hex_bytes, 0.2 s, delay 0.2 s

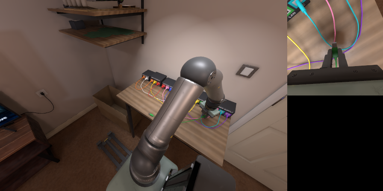R 460 615 407, 16 98 6, 37 0 -93, 14. Base. Camera 684, 0 70 71, 100 0 0

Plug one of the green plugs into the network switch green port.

98668C85E87080C5C4FED800800800
